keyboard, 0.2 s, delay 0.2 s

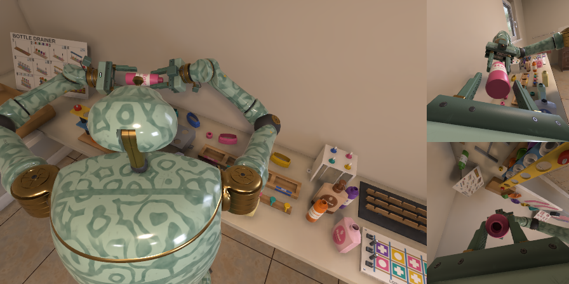R -180 522 768, -92 36 16, 4 50 -87, 43. L -258 523 766, 100 -1 4, 4 50 -87, 68. Base. Camera 902, 6 74 67, 100 -8 0

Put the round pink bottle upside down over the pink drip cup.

R> x4 L> d1 f1 x29
